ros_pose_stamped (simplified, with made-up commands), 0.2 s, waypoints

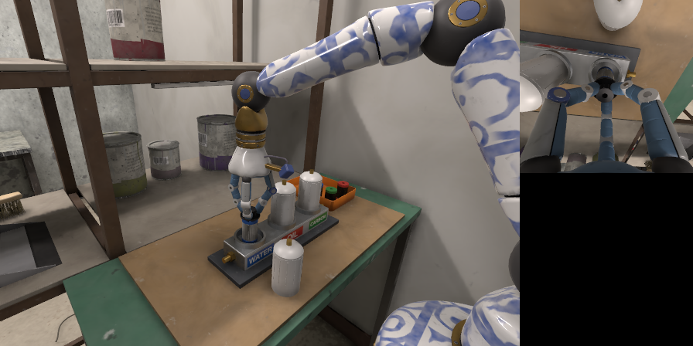R 534 71 149, 0 0 -100, 41 91 0, 19, tips 0 -19 146, 15 7 146, -15 9 146. Base. Camera 151 445 460, 64 -67 -38, -72 -70 3
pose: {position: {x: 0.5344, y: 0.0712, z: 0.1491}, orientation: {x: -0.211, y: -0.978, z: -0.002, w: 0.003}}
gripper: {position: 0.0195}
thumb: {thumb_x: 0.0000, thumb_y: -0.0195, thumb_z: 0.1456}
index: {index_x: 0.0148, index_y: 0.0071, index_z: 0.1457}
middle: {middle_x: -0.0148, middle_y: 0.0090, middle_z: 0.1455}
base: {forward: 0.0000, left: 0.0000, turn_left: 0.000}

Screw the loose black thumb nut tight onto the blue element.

pose: {position: {x: 0.5359, y: 0.0708, z: 0.1480}, orientation: {x: -0.437, y: -0.900, z: -0.002, w: 0.002}}
gripper: {position: 0.0047}
thumb: {thumb_x: 0.0000, thumb_y: -0.0041, thumb_z: 0.1387}
index: {index_x: -0.0028, index_y: -0.0039, index_z: 0.1347}
middle: {middle_x: 0.0001, middle_y: -0.0029, middle_z: 0.1358}
